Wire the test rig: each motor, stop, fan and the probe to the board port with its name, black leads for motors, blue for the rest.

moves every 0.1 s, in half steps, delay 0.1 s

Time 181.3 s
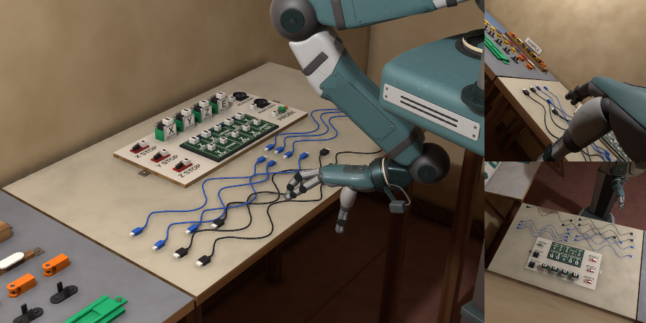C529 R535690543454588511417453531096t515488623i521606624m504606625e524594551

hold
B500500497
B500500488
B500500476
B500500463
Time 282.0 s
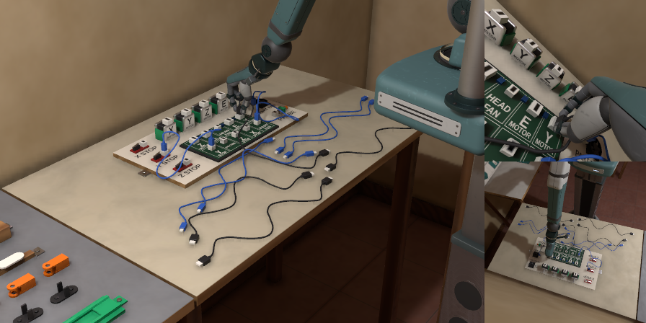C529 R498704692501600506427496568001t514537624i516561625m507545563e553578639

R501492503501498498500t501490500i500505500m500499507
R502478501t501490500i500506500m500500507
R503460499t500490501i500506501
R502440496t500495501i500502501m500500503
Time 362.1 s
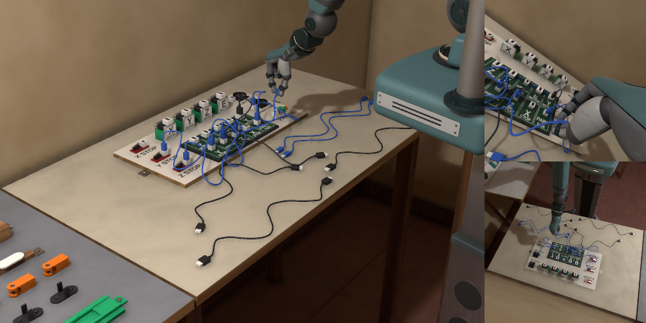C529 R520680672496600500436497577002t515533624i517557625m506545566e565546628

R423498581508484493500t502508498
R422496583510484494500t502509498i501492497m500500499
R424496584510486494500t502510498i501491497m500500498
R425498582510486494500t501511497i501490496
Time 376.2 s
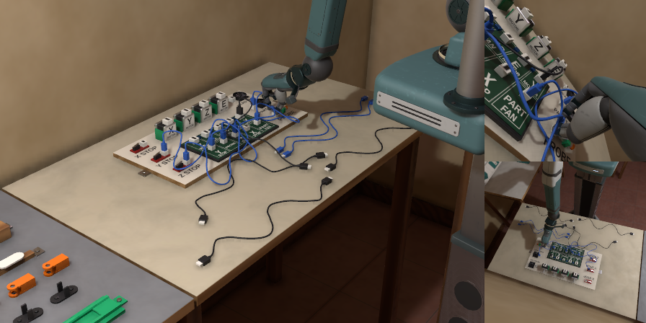C529 R521706696496595532426475563001t514535624i516557626m507545565e561577645

R501502503
R508502498t501508498i501491497
R504502502t502510498i502489497m500500499
R495502509t502511497i502488496m500500498
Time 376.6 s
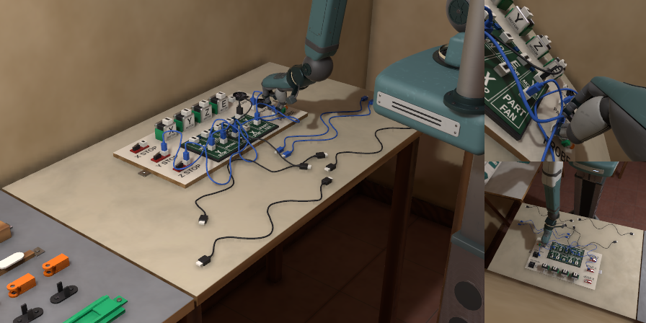C529 R521706696496595532426475563001t514535624i516557626m507545565e561577645

R500502504t502513496i502487495
R510504498500502500500t501515495i502486495
R509504500t502516495i503485495
R503504504498502499500
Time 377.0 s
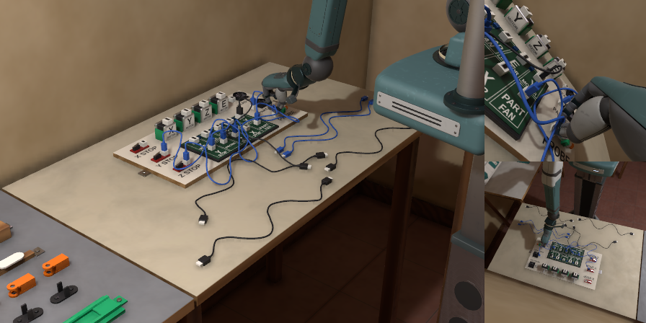C529 R521706697496594532427475563001t515535625i516556626m507545563e561577645

R501504507492500494500
R502502510487500491500i501484494m500500499
R502500513484502487500
R504500514482502486500
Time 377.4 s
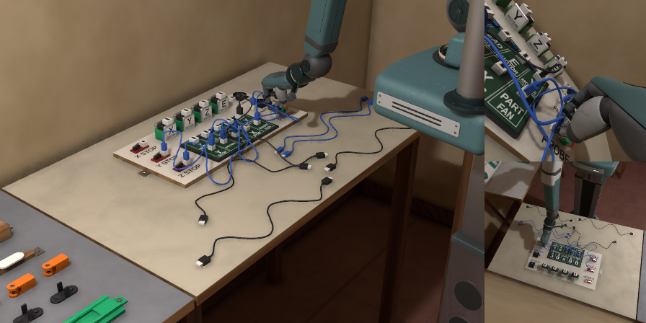C529 R521705697499596528426480564001t515535625i517557626m507545563e561576645

R506502514482502486500
R507504513486500488500
R509506509496492486500
R510506507507484488500
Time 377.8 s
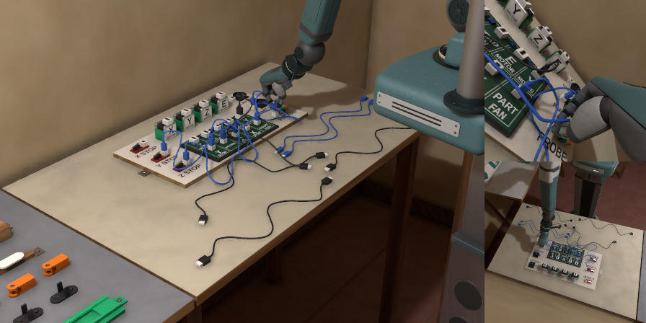C529 R522705699507598518425494566001t516535625i516556626m507545562e562574645

R508508506503494495500
R504508505494508503500
R501510503494508503500
R499512502498498499500
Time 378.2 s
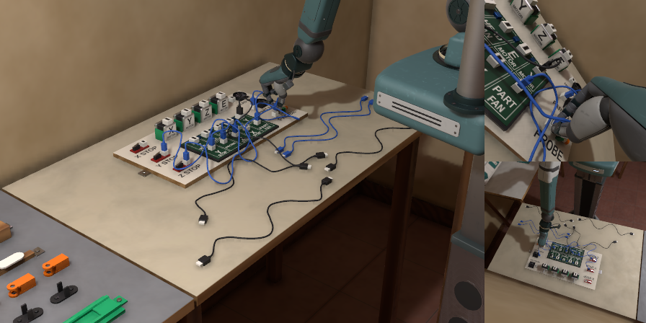C529 R522705700510598519423496564001t516535625i516556626m507545562e563574645

R500512500502496496500
hold
hold
hold
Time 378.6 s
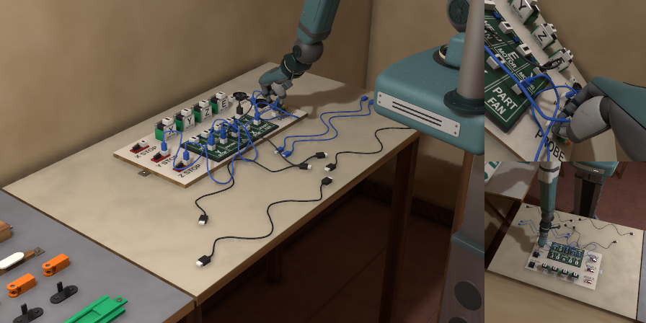C529 R522706700510598519423496563001t516535625i516556626m507545562e562575645

R501508503497504501500t502526490i505474488m500500501
R501510503496506503500t504538480i508463477m500500502
R500512500497502501500t505542476i509459473m500500501
R500514500501498498500
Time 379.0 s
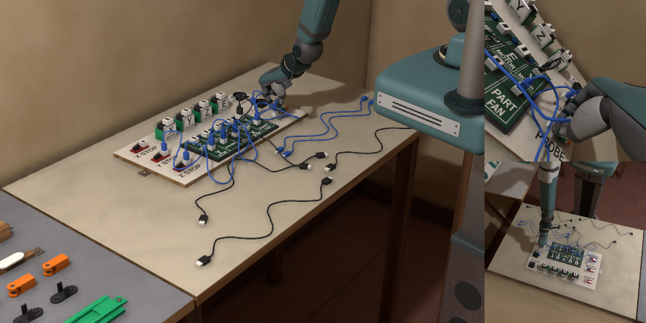C529 R522706700510598517424496565000t515535624i516556626m507545563e562575645

R502516501497502501500
R504518502494510503500m500500499
R504520502497502501500
R503520499505492496500
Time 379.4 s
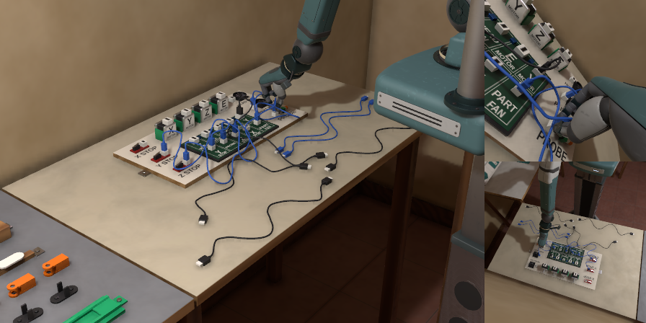C529 R522706700509598516426496567000t514537624i516556626m507545563e562575645

R503520499502494496500
R502522501497502501500
R504522502496504500500
hold
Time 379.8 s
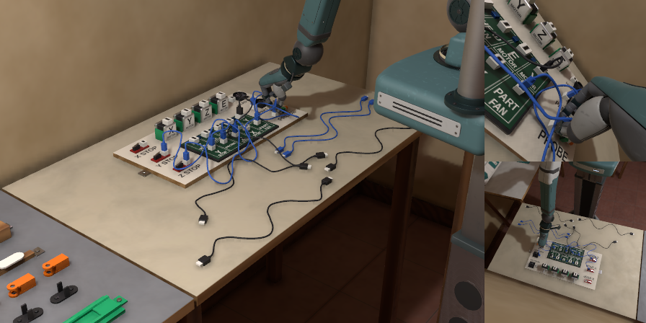C529 R522707700509598517424495565000t514537624i516556626m507545563e562576645

hold
R502510501498502499500t507540479i509459474
R501500503497502501500t505530486i506469483m500500502
R501496503t502508496i501491495m499499507
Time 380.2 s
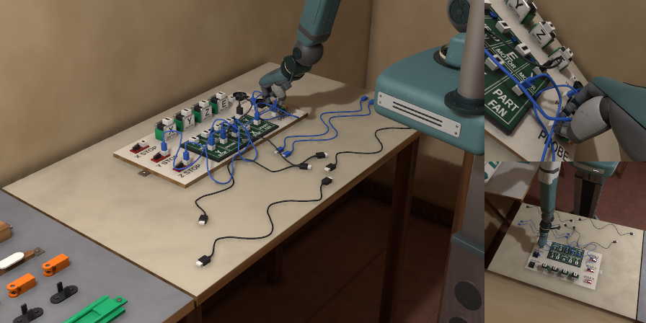C529 R522707700509598517425496566000t514537624i516556626m507545563e562576645

R502488501t501493500i499509499
R502474501t501490500i499511499m499499510
R501456503500500500500t501490501i499512500m500500507
R499440497t500494501i499507501m500501507
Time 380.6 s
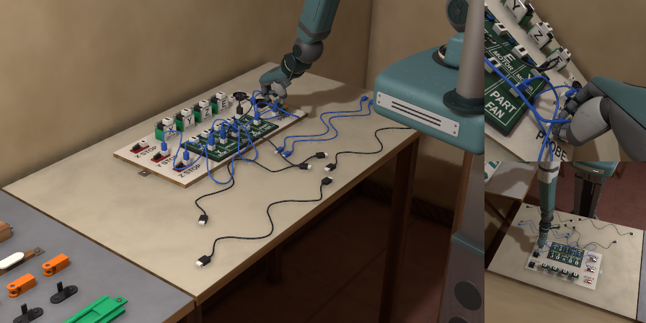C529 R522704700509598516426496567006t515531624i516562625m506543570e563573645

R498426492t500498500i499501500m500501503
R493410478497498501500t500501500i500499500m500501500
R488404462i500498500m500500498
R478424434496494503500
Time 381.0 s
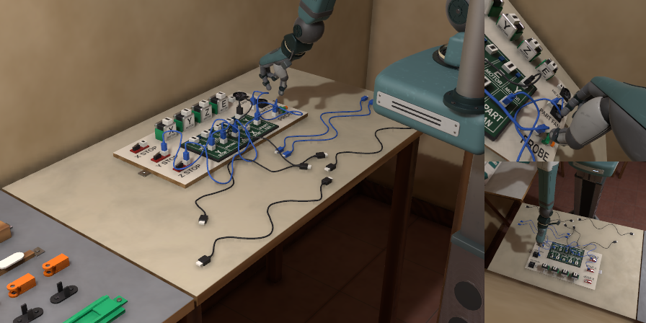C529 R521690698509598515425496566015t515526624i515568625m506544576e565561640

R469456409495492504500
R463484394494490503500
R462496389493490505500
R463500387493488505500
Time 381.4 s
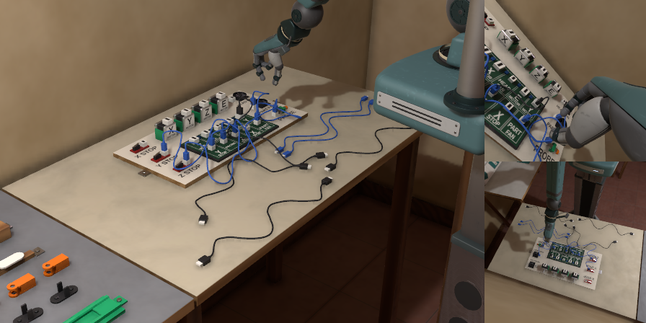C529 R516679681505599513422496562014t515527624i515567625m506544574e564549630

R461500386493488505500
R461502386492486502500
R460500388492486502500
R461500386494484503500
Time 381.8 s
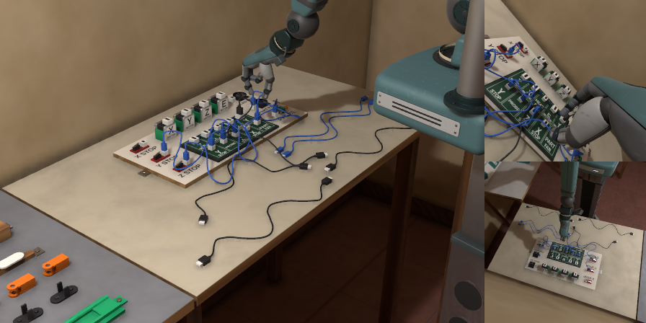C529 R508679659501600509417496556014t515527624i515567625m506544574e559545621

R462500385493484505500
R460500384491484504500
R459502385492484502500
R459506385492484502500
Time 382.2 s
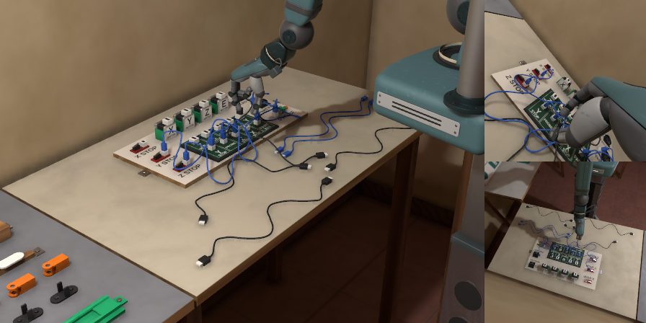C529 R501679636498600504411496546014t515527624i515567625m506544574e554544610

R461514386492484502500
R463530390492484502500
R465546395493484501500
R467560401493484501500
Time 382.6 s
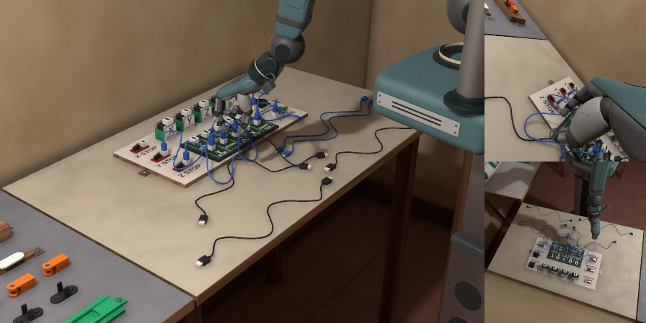C529 R493682614496600498407497536014t515527624i515567625m506544574e547546600

R467566405493486501500
R468570406493486501500
R470566407493488501500
R473554418495490502500
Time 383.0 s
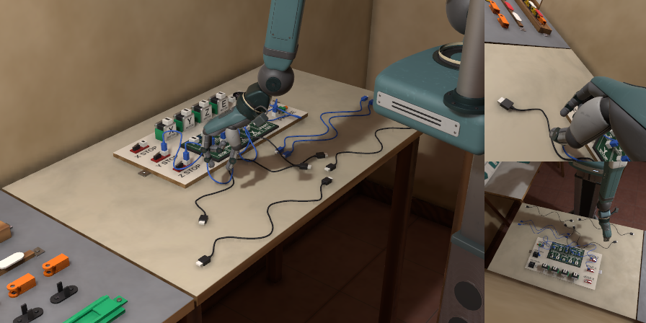C529 R486695594497600493403499526014t515527624i515567625m506544574e537557591

R478538434495492502500
R488520462497494501500
R497508485
hold
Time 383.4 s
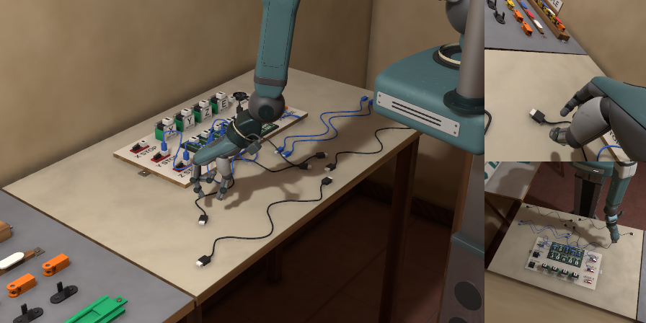C529 R482703581497599490402499520014t515527624i515567625m506544574e532566584

hold
R496502491
R490508485497500501500
R488514480496502500500
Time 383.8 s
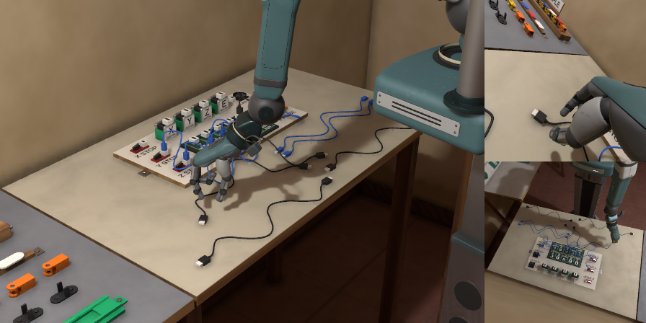C529 R482704580497599489402499519014t515527624i515567625m506544574e532566583

R486518479495502502500
R491522484
R495528488
R498528495
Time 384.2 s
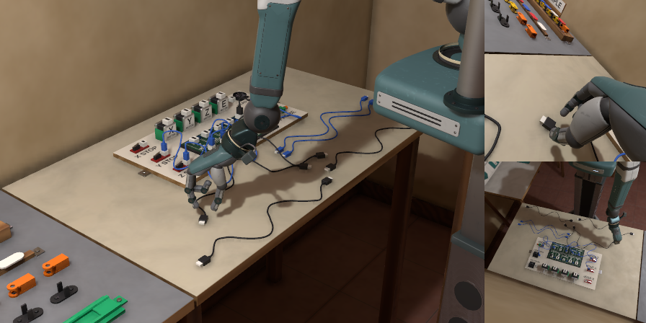C529 R479707576496599487402499520014t515527624i515567625m506544574e530570581

R500528496
R499520497500500500500
R498512499
hold
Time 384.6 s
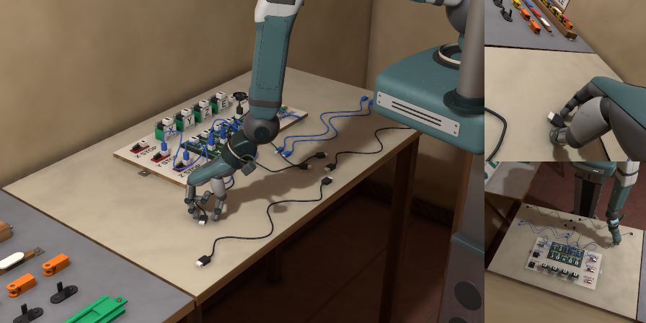C529 R479713575496599486402499520014t515527624i515567625m506544574e528575580

R502504501
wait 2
Rt500505500i500495500
hold
Ri500495500
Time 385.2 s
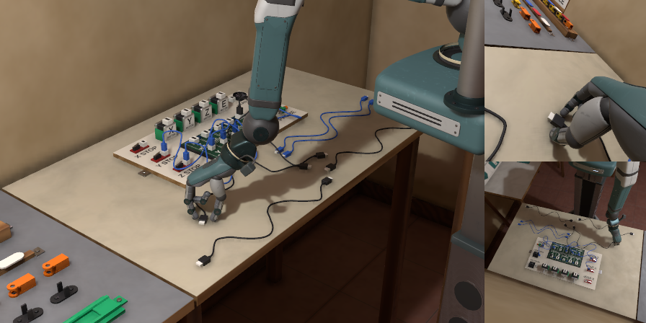C529 R479713575496599486402499520013t515527624i515566625m506544574e528575580

Rt500506500i501495500
Rt500506500i501495500
Rt500506500i501495500
Rt500503499i500499500
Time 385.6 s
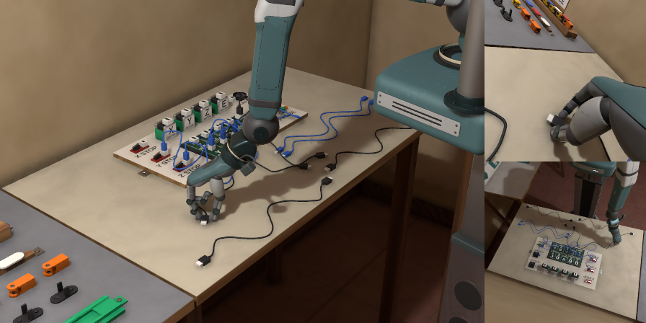C529 R479713575497599486402499520007t515530625i516560626m506544574e528575580

Rt500507498i500495498m500500499
Rt501512496i501490496m500500497
Rt501515496i502488496
Rt501514496m500500497
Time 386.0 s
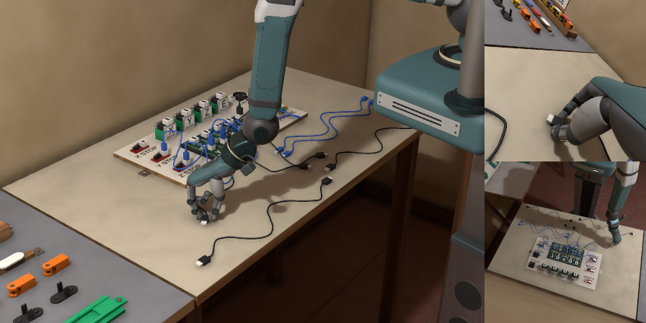C529 R479713575497599486402499520005t515531625i516558625m506544572e528575580

Rm500500497
R500502500m500500497
R500496500m500500497
R500484500
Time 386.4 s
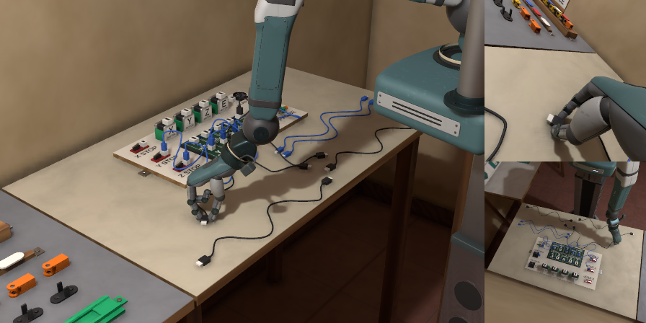C529 R479713575497599486402499520005t515532625i516558625m506544569e528575580

R500470500t501511497i501490497m500500497
R500470500t501508498i501494498m500500497
R502484501t500506498i500495498m500500497
hold
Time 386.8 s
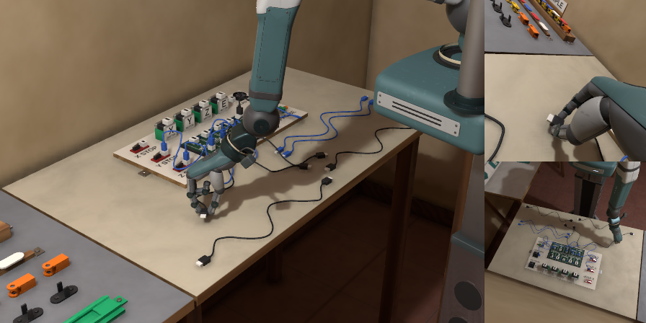C529 R479708575496599486402499520005t515532625i516559626m506544566e530571580

Rm500501500
Rm500500501
R499488511500504500500
R498470529496510503500
